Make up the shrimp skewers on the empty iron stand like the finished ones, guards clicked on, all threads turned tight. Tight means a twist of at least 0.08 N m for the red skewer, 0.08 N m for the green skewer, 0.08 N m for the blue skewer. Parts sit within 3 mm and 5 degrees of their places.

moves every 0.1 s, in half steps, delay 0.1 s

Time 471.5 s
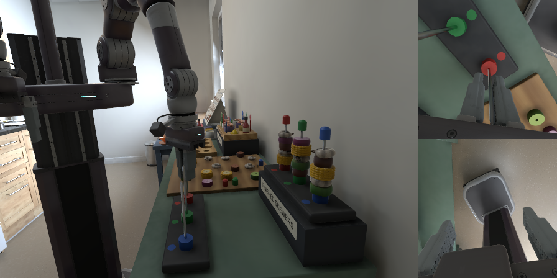C513 R393524363500600500406500466094e372402379 L482556384499600500420500561014e461437409

hold
hold
L497498501500500500486
hold
L501498498
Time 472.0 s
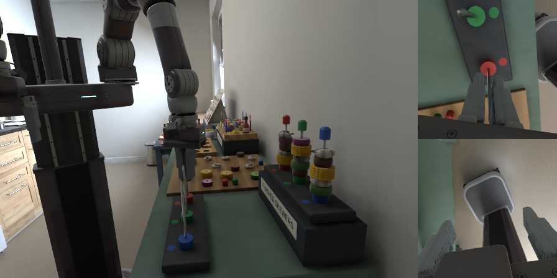C513 R393524363500600500406500466094e372402379 L482556385499600500406499533004e461437410

hold
hold
hold
L504498498499548502500
L504498498499594502500
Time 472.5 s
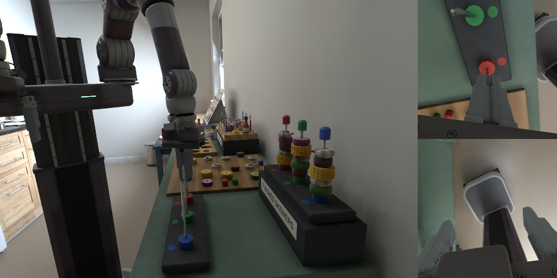C513 R393524363500600500406500466094e372402379 L482556385500600500410500544004e461437409

L504498498499614502500
L504498498499616502500
L504498498499618502500
L504498498499618502500
L504498498499616502500
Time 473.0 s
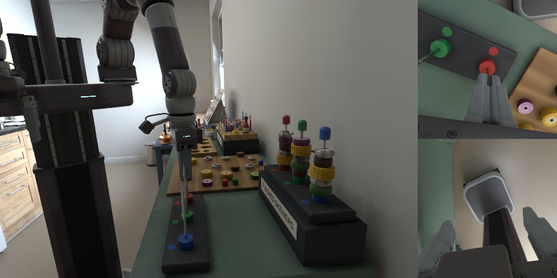C513 R393524363501600500406500466094e372402379 L482556385500600500481500598004e461437409

L505498496499618502500
L505498496501618503500
L505498496499618502500
L505498496499618502500
L505498496499616502500
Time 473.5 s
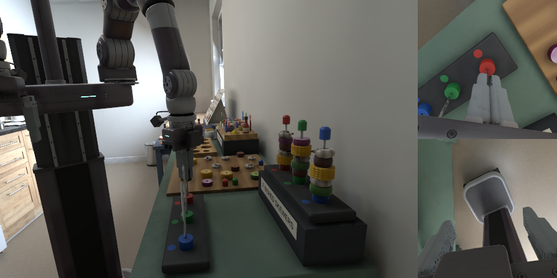C513 R393524363500600499406500466094e372402379 L482556385500600500582500557004e461437410

L503498495499618502500
L503498495497618501500
L503498495497616501500
Re501500498 L503498495497616501500e497506505
L503498495499618502500
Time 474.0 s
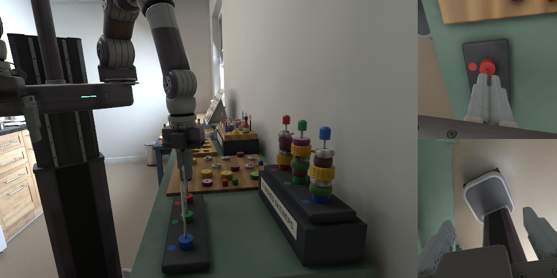C513 R393524363500600499406500466094e372402379 L482556385500600500595500467004e461437409

L502498494498618503500
L502498494498618503500
L500498496499616502500
L500498496499616502500
L500498496499618502500
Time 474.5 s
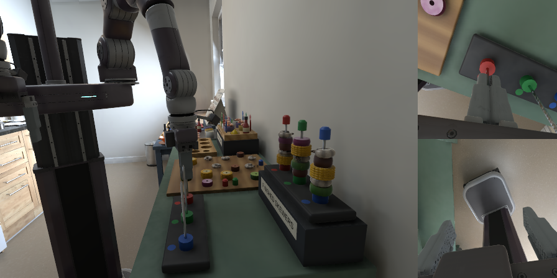C513 R393524363500600499406500466094e373402379 L482556385500600500509500400004e460438410

L502498497499618502500
L502498497499612502510
L502498497499572502500
hold
hold
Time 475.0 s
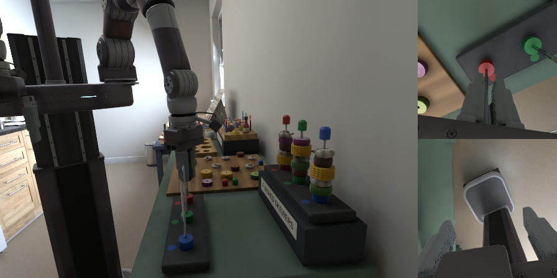C513 R393525362500600500406500466094e372402379 L483556384499600500440499420014e461438410

L496498502500492500500
L496498502501454498500
L497498501501412498500
L499498502500390500500
L499498502502384501500
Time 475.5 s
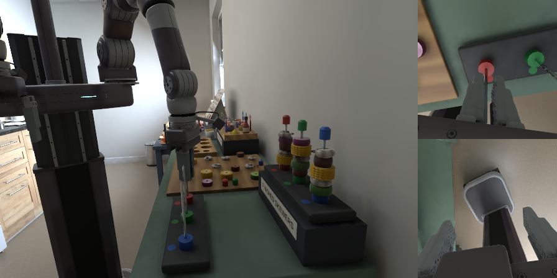C513 R393524363500600500406500466094e372402379 L482556384500600500489500401014e461438410

L499498502502386501500
L500498500501386498500
L499498502501384498500
L497498501501384498500
L497498501502384501500
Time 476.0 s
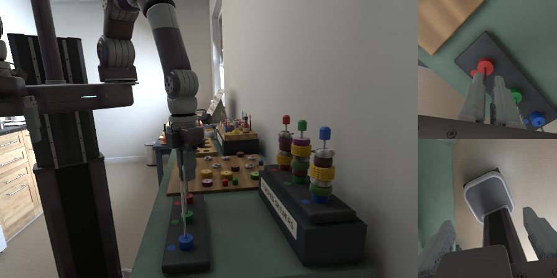C513 R393524363500600500406500466094e372402379 L483556384500600500580500440014e461438410

L497498501502384501500
L499498502500384500500
L499498502501386498500
L499498502501384498500
L497498501501386498500
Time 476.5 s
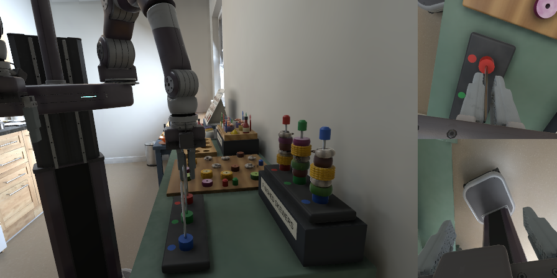C513 R393524363500600500406500466094e372402379 L483556384500600500596500529014e461438410

L497498501500384500500
L499498502500386500500
L499498502502384501500
L499498502502384501500
L497498501501384498500
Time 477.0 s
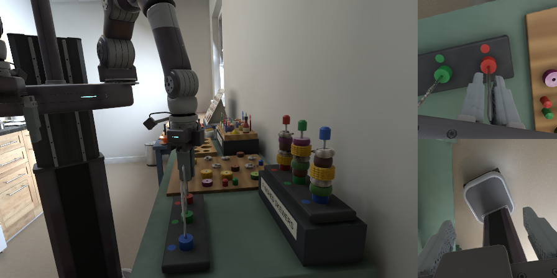C513 R393524363500600500406500466094e372402379 L483556384499600500523500597014e461438410

L497498501501384498500
L497498501500386500500
L499498502500386500500
L499498502501386498500
L499498502501384498500
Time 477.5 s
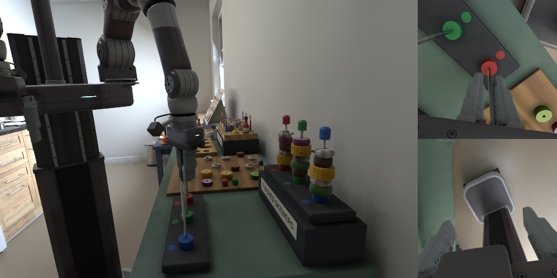C513 R393524363500600500406500466094e372402379 L483556384499600500427499569014e461437409

L499498502501384498500
L499498502500392500500
L497498501500432500500
L498498499500472500500
hold
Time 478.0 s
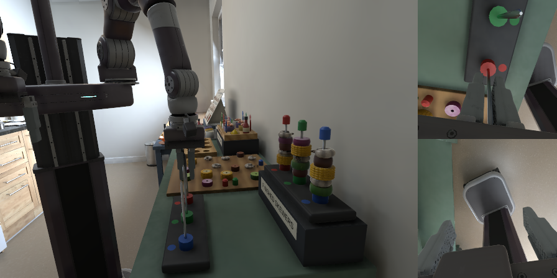C513 R393524363500600500406500466094e372402379 L482556384499600500400499493014e461437409

L499498502500502500486
hold
L499498502
hold
hold
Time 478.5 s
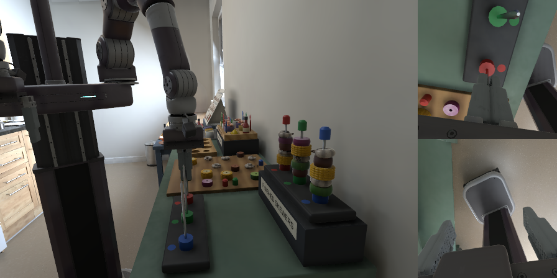C513 R393524363501600500406500466094e372402379 L482556384500600500400500493004e461437409

hold
L502498501499546502500
L502498501499592502500
L503498502499614502500
L504498500499616502500
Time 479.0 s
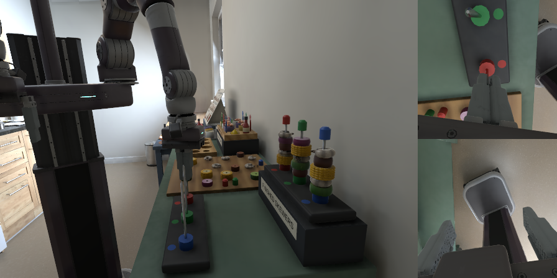C513 R393524363501600500406500466094e372402379 L482556384500600500410500543004e461437409

L504498500499616502500
Re501500498 L504498500499618502500e497504505
L506498499499618502500
L506498499500616500500
L507498497498618499500
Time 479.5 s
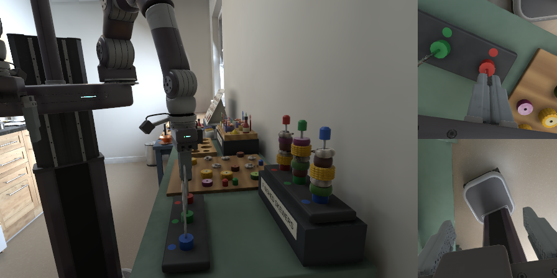C513 R393524363501600499406500466094e373402379 L482556385499600500481500598004e461438410

L507498497500618500500
L508498495500616500500
L508498495500616500500
L507498493500616500500
L507498493500618500500
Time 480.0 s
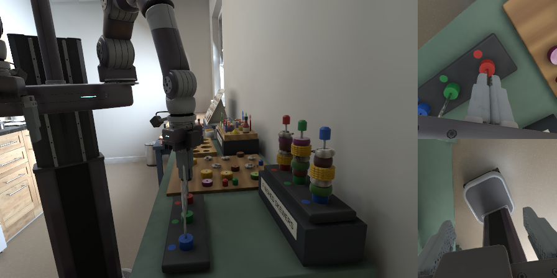C513 R393524363501600499406500466094e373402379 L482556385500600500575500566005e461438410

L505498492499618502500
L505498492499618502500
L505498492499618502500
L503498492499618502500
L503498492499616502500
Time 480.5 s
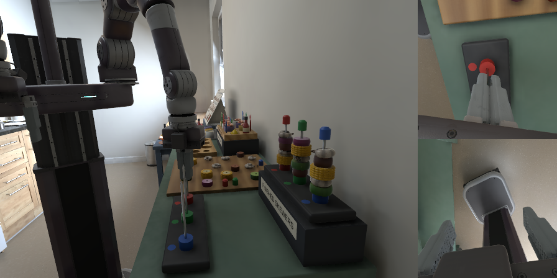C513 R393524363500600499406500466094e373402379 L482556385500600500595500468004e461438410

L503498495498616503500
L503498495498616503500
L503498495499618502500
L503498495499616502500
L503498495499616502500
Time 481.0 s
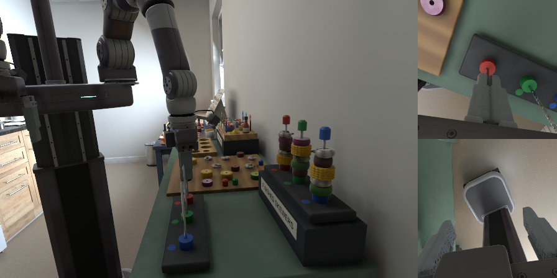C513 R393524363501600499406500466094e373402379 L482556385500600500519500402004e461438410

L503498495499616502500
L503498495499610502500
L502498497499570502500
L502498497500528500500
hold
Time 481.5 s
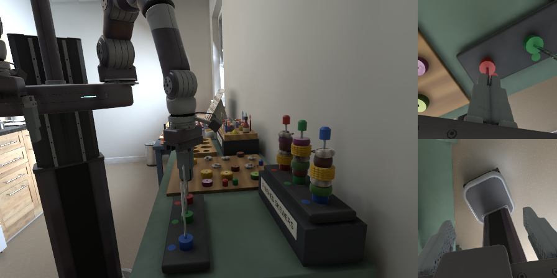C513 R393524363500600499406500466094e373402379 L482556385500600500441500419004e461438410

hold
L502498497500502500535
L503498495500498500500
L501498498496470491500
Re501500498 L503496499490440479500e471496512
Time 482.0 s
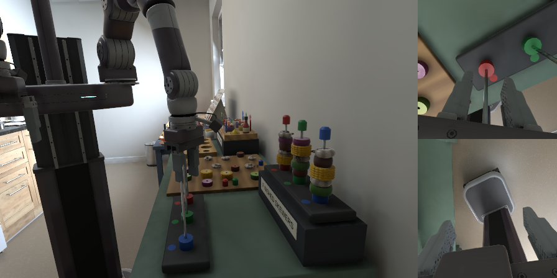C513 R393525363500600500406500466094e373402379 L483556384501600500443500418039e461438410

L499496502489426472500
L498498503494428472500
L499500502497430472500
L499510502502422471500
L501522503507412467500
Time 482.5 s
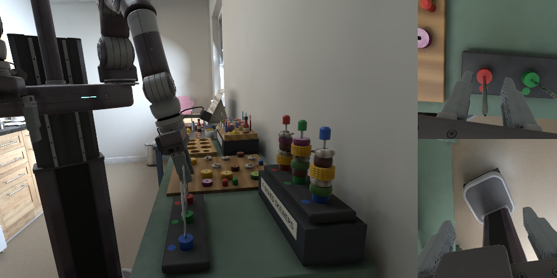C513 R393524363500600499406500466094e373402379 L483556384525597501503501400039e450441413

L501542503507428471500
L498562503504464483500
L498560503500490496500
L498540503500498500461
L498518503
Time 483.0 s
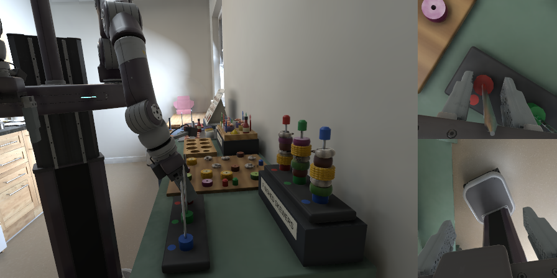C513 R393524363500600500406500466094e373402379 L483570385536591519543502410027e445459408

L500506493
hold
hold
L500506496497510501500
L500504496496526502500
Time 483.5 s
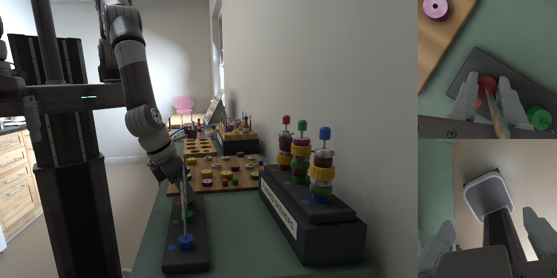C513 R393524363500600499406500466094e373402379 L483570385537591518542501409027e445459407

L500504493496538502500
L499504494499540502500
L499504494499540502500
L499504494498540503500e505492510
L499504494498540503500
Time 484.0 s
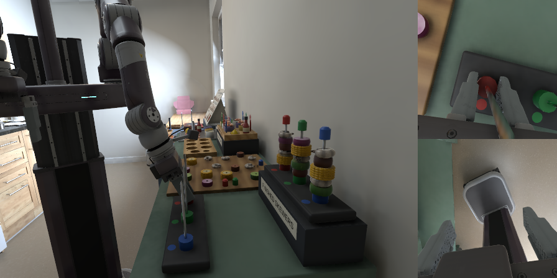C513 R393524363501600499406500466094e373402379 L483570385541591505511500401027e443458411

Re503498499 L498504496500540504500e509490508
Re493504507 L498504496500540504500e512490508
L498504496499540502500
L498504496499540502500e506500516
Re500498500 L497504498499540502500e510498514
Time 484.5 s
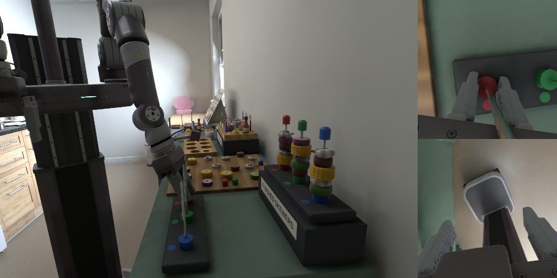C513 R393524363501600499406500466094e373402379 L483570384540591489472500404027e445455416

L497504498501540503500
L497504498500540504500
L496504500501530503500
hold
L496504500501504503500
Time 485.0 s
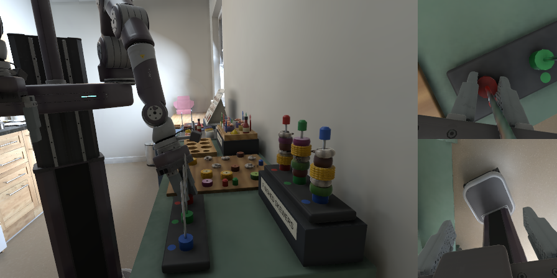C513 R393524363500600499406500466094e373402379 L483570384535591479447500415027e446455421

L496504500501502503500
L496504500499502502512
hold
hold
L499498502502486501500
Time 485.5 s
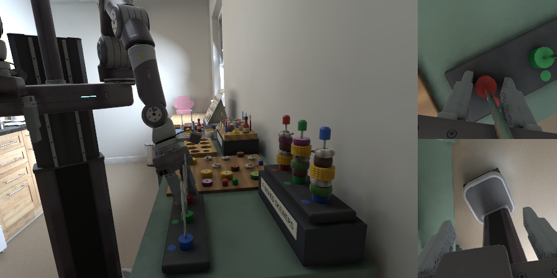C513 R393524363500600500406500466094e373402379 L483571384534592478446500416039e446455421

Re501500498 L501496503500464500500e512486455
L498498503500450500500
L499498502501446498500
L499498502503446499500
L500498504503446499500
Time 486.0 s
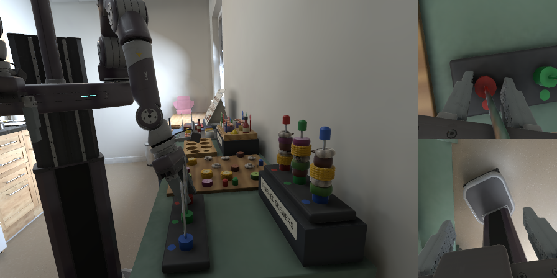C513 R393524363500600499406500466094e373402379 L483570384539592494485500401039e448453408

L500498504501444498500
L499498502501444498500
L499498502500446500500
L499498502500446500461
L498498503500460500500
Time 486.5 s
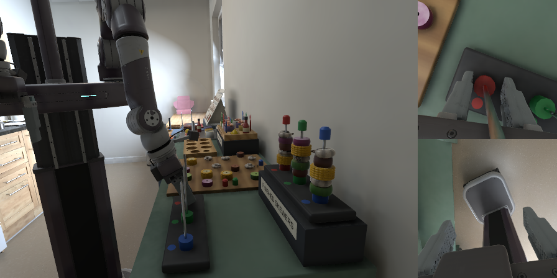C513 R393524363500600499406500466094e373402379 L483570384538592512530500404039e449453400

hold
L499500502500496500500
hold
hold
hold
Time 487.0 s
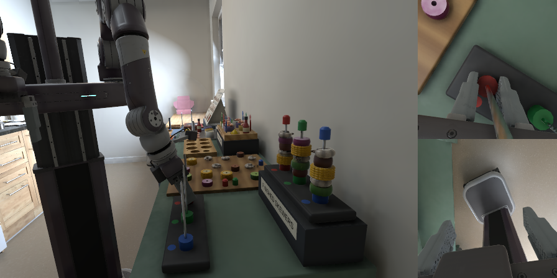C513 R393524363501600499406500466094e373402379 L483570385536592518542501409027e450454398

L502498497498510499500
L502498497498526499500
L502498497498536499500
L500498496497540501500
L500498496499542502500
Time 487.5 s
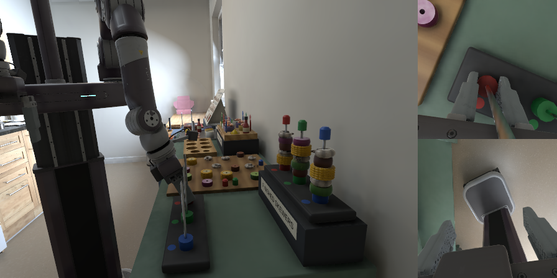C513 R393524363501600500406500466094e373402379 L483570385539591511526501403027e449453399

L500498496499542502500
L500498496499540502500
L499498497500540500500
L499498497498542499500
L499498497497544501500
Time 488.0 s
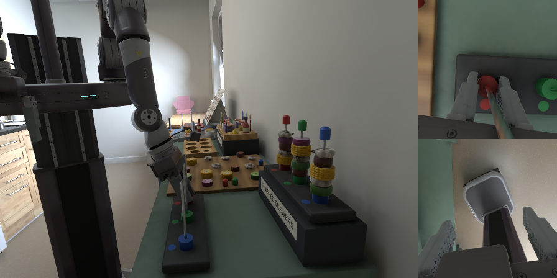C513 R393524363500600500406500466094e373402379 L483570385540592497491500400027e448453406

L499498497499542502500
L498498499500540500500
L497498498500540500500
L496498500500540500500
L496498500500532500500e500502522
